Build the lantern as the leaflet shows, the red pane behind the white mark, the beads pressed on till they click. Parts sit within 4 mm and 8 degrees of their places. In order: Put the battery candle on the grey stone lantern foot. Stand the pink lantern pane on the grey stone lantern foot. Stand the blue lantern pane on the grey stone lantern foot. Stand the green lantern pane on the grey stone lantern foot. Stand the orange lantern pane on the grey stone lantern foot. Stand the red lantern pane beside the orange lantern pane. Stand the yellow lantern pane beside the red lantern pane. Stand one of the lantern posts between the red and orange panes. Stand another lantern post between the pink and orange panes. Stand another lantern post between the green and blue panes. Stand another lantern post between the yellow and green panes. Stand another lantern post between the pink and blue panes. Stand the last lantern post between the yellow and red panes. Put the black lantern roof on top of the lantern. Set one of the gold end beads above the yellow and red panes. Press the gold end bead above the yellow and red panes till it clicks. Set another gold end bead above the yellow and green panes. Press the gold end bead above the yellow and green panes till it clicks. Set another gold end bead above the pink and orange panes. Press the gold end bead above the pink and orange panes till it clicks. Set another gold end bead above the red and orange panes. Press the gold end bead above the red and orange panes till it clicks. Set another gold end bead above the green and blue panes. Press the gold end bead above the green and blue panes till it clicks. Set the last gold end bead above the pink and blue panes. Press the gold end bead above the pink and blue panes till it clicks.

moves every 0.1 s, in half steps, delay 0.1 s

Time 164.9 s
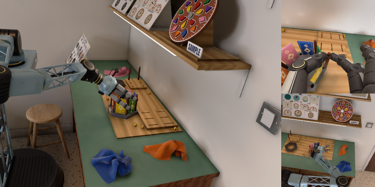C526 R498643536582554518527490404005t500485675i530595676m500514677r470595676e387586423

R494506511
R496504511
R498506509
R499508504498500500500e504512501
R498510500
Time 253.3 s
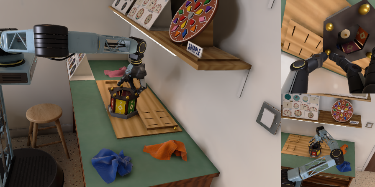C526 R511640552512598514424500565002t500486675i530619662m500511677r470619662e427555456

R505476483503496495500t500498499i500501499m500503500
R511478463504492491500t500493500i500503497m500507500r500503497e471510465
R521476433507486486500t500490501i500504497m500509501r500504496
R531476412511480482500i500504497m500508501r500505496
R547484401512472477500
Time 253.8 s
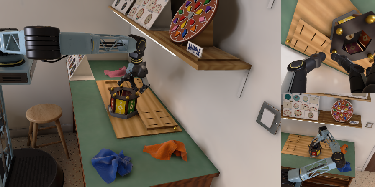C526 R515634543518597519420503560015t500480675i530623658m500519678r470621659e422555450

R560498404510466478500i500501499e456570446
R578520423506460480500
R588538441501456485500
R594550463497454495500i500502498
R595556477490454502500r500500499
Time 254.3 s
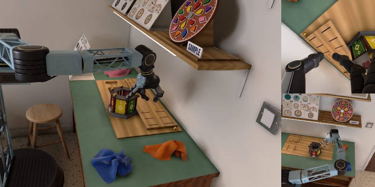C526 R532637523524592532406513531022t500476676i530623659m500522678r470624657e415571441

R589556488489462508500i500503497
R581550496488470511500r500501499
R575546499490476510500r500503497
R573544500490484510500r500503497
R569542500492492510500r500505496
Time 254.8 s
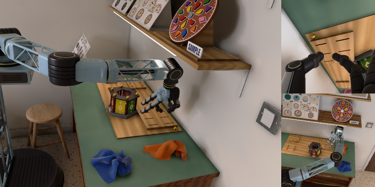C526 R555651519505595530400505500022t500476676i530622659m500522678r470621661e440583466

R567540499493496507500r500503497
R561546500493498506500
R551552500r500504496
R529542502494502501500r500503497
R511526502
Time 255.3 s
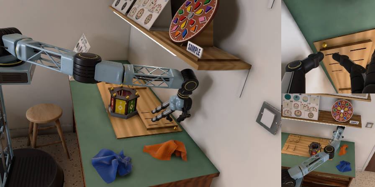C526 R568662519499596528400500497022t500476676i530622659m500522678r470620661e452588487

R502512502
Rr500503497
hold
Rr500503497
Rr500506494
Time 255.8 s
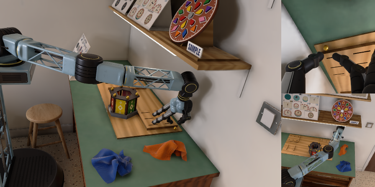C526 R568665519500597526400500498022t500476676i530622659m500522678r470618663e454590490

R500502502
R502506502
R503510504500498500500
R503512504
R502512502500498500500
R502512502500498500500
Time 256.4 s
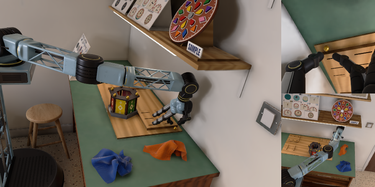C526 R569666519499597526400500497022t500476676i530622659m500522678r470619662e454591492

R503512504
R503512504500498500500
R502510500
R502512500500498500500
R502512502
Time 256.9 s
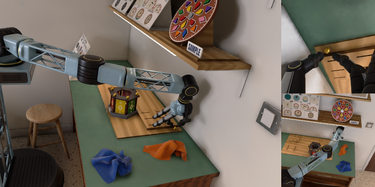C526 R570669520499597526400500495022t500476676i530622659m500522678r470619662e455593495

R500512502
R500512502
R500512500
R502512502
R500510502
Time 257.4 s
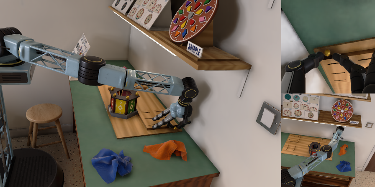C526 R570673520499597526400500495022t500476676i530622659m500522678r470619662e456595497

hold
hold
hold
R500500500
hold
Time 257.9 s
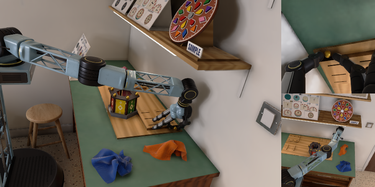C526 R570674520499597526400500495022t500476675i530622659m500522678r470619662e456595496

Rt500499501
hold
hold
Rt500503500i500502498m500496500
Rt500505500m500495500
Rt500505500m500495500
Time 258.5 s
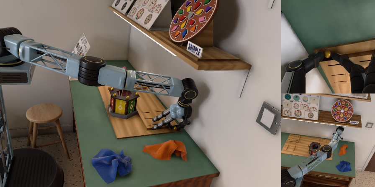C526 R570674520499597526400500495020t500477676i530622660m500520678r470619662e456595496

Rt500506500i500503497m500495500
Rt500506500m500495500
Rt500503499m500497499
Rt500505497i500501499m500491496r500503497
Rt500509496i500497502m500486494r500499501
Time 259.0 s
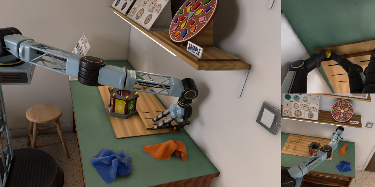C526 R570674520499597526400500495013t500480677i530621660m500517679r470619662e456595496

Ri500493505m500485494r500495504
Rt500510496i500493505r500494504
Ri500496503r500494504
Ri500499501r500494504
R500500500r500492505
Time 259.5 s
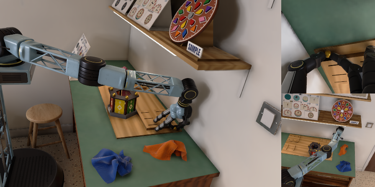C526 R570674520499597526400500495011t500481676i530607671m500515678r470610668e456595496

hold
hold
R500480500i500499500r500495502
R498462502
R493450514502506498500r500496502
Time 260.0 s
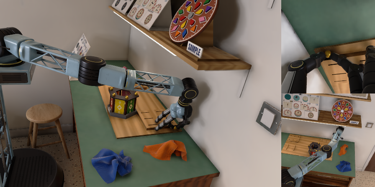C526 R570670520499597526400500495011t500481676i530607671m500515678r470601674e456593496

R481454528503512495500i500495503r500494502
R473462540506518491500i500493504r500494502
R469466547508520490500e459486406
R466470554510524490500e459492420
R462468563510530490500e456484425
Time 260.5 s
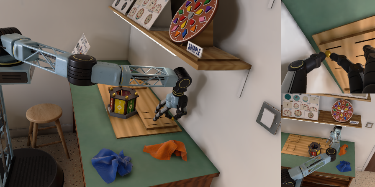C526 R564661530510595529401507510011t500481676i530601674m500515678r470594676e447588476

R453466571512536489500i500498501e455482428
R450458573514540491500e457468437
R449462571515544495500e463468450
R451462569514548497500e476442470
R452462565512550500500e481412486
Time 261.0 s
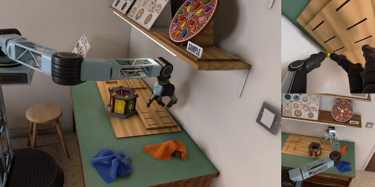C526 R554652546526591532410511542011t500481676i530599675m500515678r470594676e438582464

R448468557511548502500e485410497
R442464557511546504500
R431468555509542504500
R418468551507536505500
R409470545504528507500
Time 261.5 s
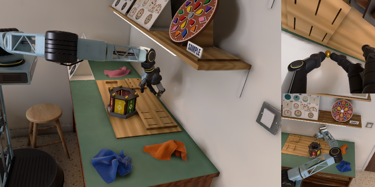C526 R539644561537589527434505575011t500481676i530599675m500515678r470594676e434561462

R403472536500518512500
R400474530495510515500e485450505
R403478524492506520500
R412482518490502520500
R429490512490500520500
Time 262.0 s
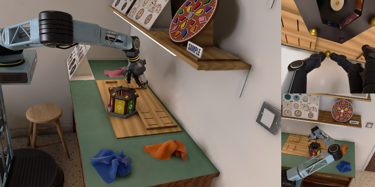C526 R514637569530593519444501583011t500481676i530599675m500515678r470594676e429545463

R447498509491500516500
R471506506
R488510502
R498508500501498504500
hold
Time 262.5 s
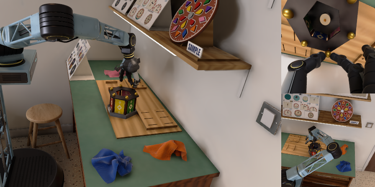C526 R505638570523596515444500583011t500481676i530599675m500515678r470594676e429540466

hold
R502500500
hold
hold
R498502500
R496504501
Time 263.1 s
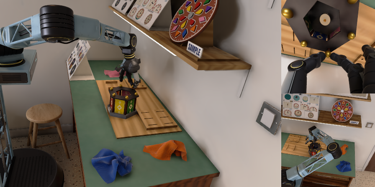C526 R505638570521597515444499583011t500481676i530599675m500515678r470594676e430541466

R496510501
R498514500
R498516500e506514499
R500512500
R500506500
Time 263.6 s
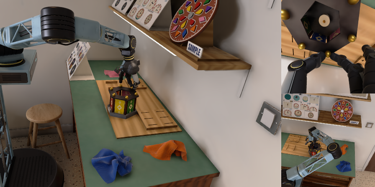C526 R504641570521597515444499583011t500481676i530599675m500515678r470594676e430542466

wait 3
Rt500507498i500499500m500489496
Rt500502499m500496499
Rt500499500i500501500m500501500
Ri500501500
R500502500t500499500m500501500
hold
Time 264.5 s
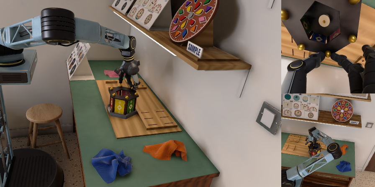C526 R504642570521597515444499583014t500479676i530599675m500517678r470594676e430543466

Rt500497500i500503498m500504500r500504498
Rt500495500m500506500
hold
Rt500498500i500511493m500503500r500514493
Ri500516490r500518490
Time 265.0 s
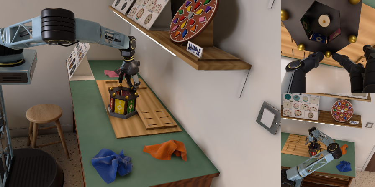C526 R504642570521597515444499583023t500475676i530602673m500522678r470597674e431543466

R500498500i500516489r500520487
R500496500i500513490r500515490
R500496500i500506495
R500494500i500508493r500506496
R500490500i500505496
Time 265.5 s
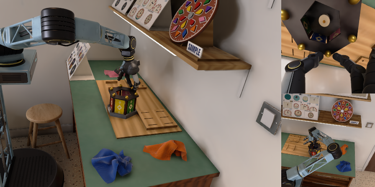C526 R504642570521597515444499583025t500475676i530620661m500523678r470623659e430543466

R500486500i500503497
R498484500r500501499
R500486500t500502500m500498500
R500488500t500506500m500495500
Rm500495500
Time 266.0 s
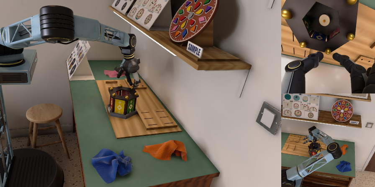C526 R504639570521597515444500583024t500475676i530624657m500523678r470623659e430541466

Rt500505500m500494500
R500502500t500505500m500494500
Rt500505500m500494500
R500506500t500505500m500494500
R500510502t500505500m500494500
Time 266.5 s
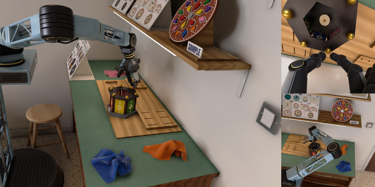C526 R504638570521597515444499583008t500483676i530625657m500514678r470623659e429541466

R498518502t500505500m500494500
R498520500t500505500
R498522498t500505498i500499501m500492497
R500526498i500497503m500491496r500500499
R502528498i500495504m500492496r500499501
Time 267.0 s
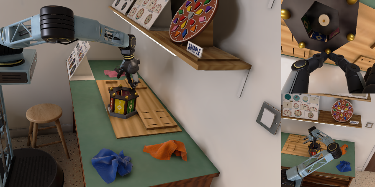C526 R504640571522596515444500583000t500487676i530624657m500510678r470623659e430542466

R500526498
R500526498
Ri500498502r500500499
hold
hold
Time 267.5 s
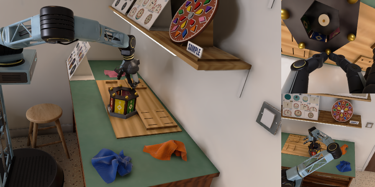C526 R504640571522596516444500583000t500488675i530619661m500511677r470621661e430542466

R500510498t500502500i500499500m500495499r500501500
R500496498t500499500i500501499m500499500r500499502e500500500
R502484498m500501500r500499501e496496499
R497472496t500501500m500500499r500499501e491488498
R485450485t500499500i500501499m500501500r500501499e475472489
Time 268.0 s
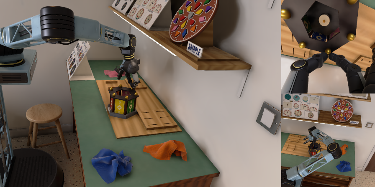C526 R504639570521597515444499583001t500487675i530619662m500511677r470618663e429541466

R472434471t500495500i500503497m500505500r500505496e458462474
R454428454498500500500t500490501i500504497m500509501r500505496e441456461
R443430442t500488501i500504497m500512501r500505496e427456451
R434434438t500487501i500502498m500513501r500504496e418458447
R432438436498500502500t500487500i500501499m500512500e414464448
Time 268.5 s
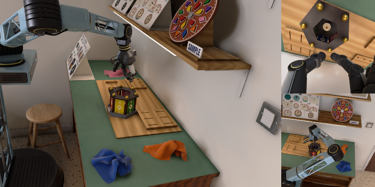C526 R496624562522597514444500583016t500480676i530624658m500519678r470622659e418532458

R435438440499500504500t500487500i500501499m500512500r500503497e418466455
R442438446t500487500i500504496m500512500r500505496e423470462
R453452450497500505500t500489500m500511500e437478470
R463472458i500503497r500503497e453490477
R478494474i500504496
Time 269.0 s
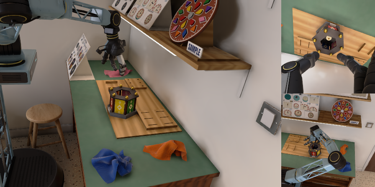C526 R481609547521597513444500583052t500462676i530622659m500537678r470624657e397524447

R489506486i500504496
Ri500503497
Rt500499500
hold
Ri500503497
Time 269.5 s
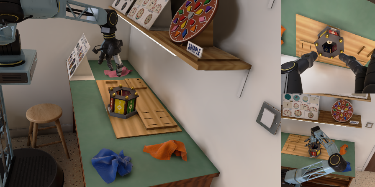C526 R478609544519597513444500583059t500458676i530621660m500540678r470625656e393524445

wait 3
Ri500503497
hold
hold
Ri500503497
hold
Ri500503497
Ri500506495
hold
Ri500505496
Ri500503497
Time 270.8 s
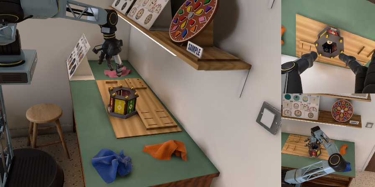C526 R478609544519597513444500583059t500458676i530623659m500540678r470625656e394524445

done
